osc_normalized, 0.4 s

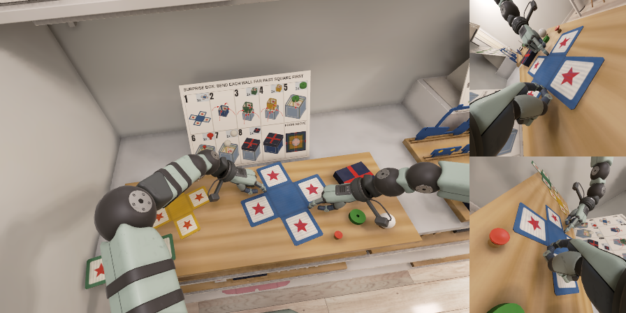R 454 -152 25, 3 5 -100, 36 93 6, 0, tips 28 65 80, 21 89 103, 5 33 53, -8 31 49. L 548 78 22, 0 -7 -100, 0 100 -7, 0, tips 28 -65 79, 21 -95 101, 4 -34 53, -9 -32 50. Base. Camera 165 133 715, 61 -4 -79, -12 -99 -5

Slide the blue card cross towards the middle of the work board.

[-0.255, 0.179, 0.036, 0.000, 0.000, 0.000, 1.00, 0.000, 0.000, 0.000, 0.026, 0.019, -0.007, 0.000, 0.000, 0.000, 0.000, 0.000, 0.000, -0.079, 0.067, 0.036, 0.000, 0.000, 0.000, 1.00, 0.000, 0.000, 0.000, 0.025, 0.011, 0.007, 0.000, 0.000, 0.000, 0.000, 0.000, 0.000, 0.000, 0.000, 0.000]
